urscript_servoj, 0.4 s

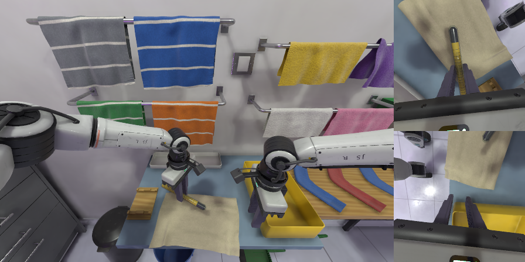R joints 108 41 -121 114 -85 67 -17, 408 -179 108, 1 0 -100, 100 -7 1, 33. L joints 99 11 -121 77 -73 65 -61, 511 56 68, 0 0 -100, -86 51 0, 20. Torso joints 387. Base. Head 0 32. Camera 160 0 578, 85 0 -53, 0 -100 0
servoj([1.8904, 0.7168, -2.1077, 1.9959, -1.4810, 1.1772, -0.2989]) # right
rq_move(189) # right
servoj([1.7311, 0.1887, -2.1052, 1.3382, -1.2785, 1.1266, -1.0669]) # left
rq_move(215) # left
set_torso([0.387])
set_base([0.000, 0.000, 0.0000])
set_head([-0.0014, 0.5569])

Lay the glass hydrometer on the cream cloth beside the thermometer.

servoj([1.7027, 0.0572, -2.1059, 1.2358, -1.2546, 1.1290, -0.7713]) # left
rq_move(225) # left
set_base([0.000, 0.000, -0.0001])
